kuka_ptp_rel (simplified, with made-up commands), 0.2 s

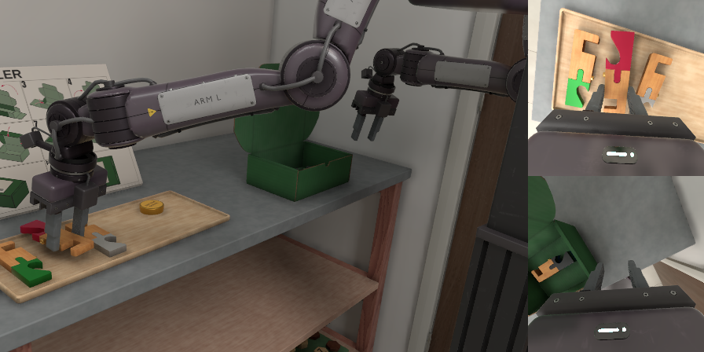R joints -12 0 3 103 -7 -78 20, 443 -232 116, 24 0 -97, -26 -96 -6, 44. L joints 6 13 51 64 -24 -66 -6, 381 580 37, 18 7 -98, 38 -92 0, 40. Torso joints 924. Base. Camera -387 810 422, 72 -61 -32, -62 -78 8

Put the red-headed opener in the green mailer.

R: PTP_REL {A1 0.01, A2 -0.04, A3 0.08, A4 -0.02, A5 -0.04, A6 0.01, A7 -0.04}
L: PTP_REL {A1 -1.59, A2 -4.44, A3 0.19, A4 9.03, A5 -4.54, A6 -4.91, A7 -0.48}
L: GRIP(30.1)
